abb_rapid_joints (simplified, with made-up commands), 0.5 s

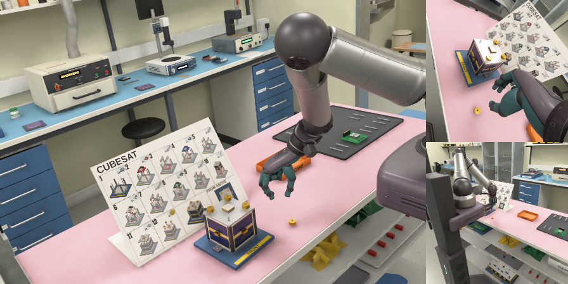R joints -54 62 -51 125 -52 -60 52, 442 132 972, 0 0 -100, 75 66 0, 28, tips 15 26 124, 24 68 126, 6 69 126, -10 40 66, -22 39 60. Torso joints 851. Base. Camera -223 833 1585, 73 -55 -41, -64 -75 -14
MoveAbsJ [-54.1,61.5,-51.2,125.4,-52.4,-59.6,52.0], v10, fine, tool0;
g_MoveTo 28.0;
Set_thumb [15.3,25.5,124.1];
Set_index [23.8,68.3,125.8];
Set_middle [6.0,68.8,125.6];
Set_ring [-9.7,40.0,65.8];
Set_little [-21.5,39.2,59.6];
Set_torso [851.4];
Set_base [0.0,0.0,0.0];

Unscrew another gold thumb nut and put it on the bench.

MoveAbsJ [-69.7,47.4,-43.8,119.4,-29.1,3.9,91.8], v150, fine, tool0;
g_MoveTo 27.8;
Set_thumb [15.1,25.7,124.0];
Set_index [23.8,68.2,125.8];
Set_middle [6.0,68.7,125.7];
Set_ring [-9.7,40.0,66.2];
Set_little [-21.1,39.2,58.7];
